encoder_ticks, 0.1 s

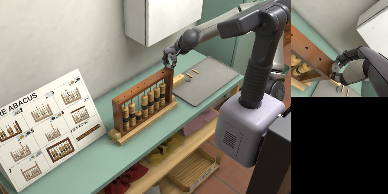R joints 158 31 26 120 -86 -42 77, 487 -129 224, -1 1 -100, 99 -12 -1, 17, tips 11 25 104, 20 55 105, 5 54 105, -9 36 47. Torso joints 721. Base. Camera -277 762 1086, 54 -52 -66, -70 -71 0
3845,2405,2347,3416,1071,1567,2927,17,11,25,104,20,55,105,5,54,105,-9,36,47,721,0,0,2048

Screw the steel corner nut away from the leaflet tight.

3821,2234,2364,3350,1180,1400,3264,2,16,36,101,19,50,104,5,50,104,-9,37,47,721,0,0,2048
